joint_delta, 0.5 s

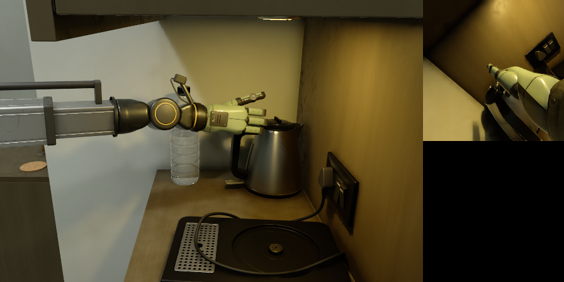R joints 68 88 94 94 -15 -8 96, 379 -747 199, 82 -52 -24, -53 -85 3, 0, tips 65 96 80, 23 72 101, 5 75 107, -13 70 101. Torso joints 665. Camera -517 -638 441, 94 -2 -33, -2 -100 1

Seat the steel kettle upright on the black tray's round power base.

R512386498498628731480500t501500500i500500500r500500500
